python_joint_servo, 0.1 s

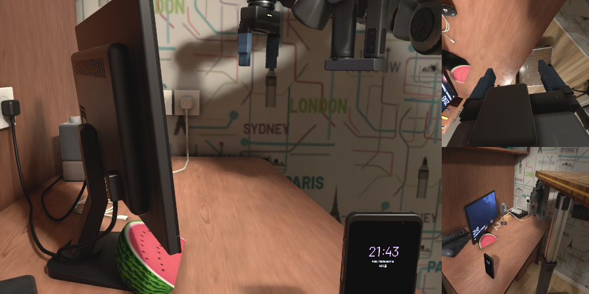R joints 35 103 -74 125 110 -93 91, 665 172 314, 0 4 -100, 3 -100 -4, 94. Torso joints 260. Camera 50 917 301, 69 -69 -20, -71 -71 1
arm.servo_j([0.613, 1.803, -1.287, 2.187, 1.921, -1.618, 1.593])
arm.gripper.move(0.094)
torso.move(0.260)

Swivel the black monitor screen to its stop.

arm.servo_j([0.564, 1.739, -1.311, 2.256, 1.836, -1.523, 1.645])
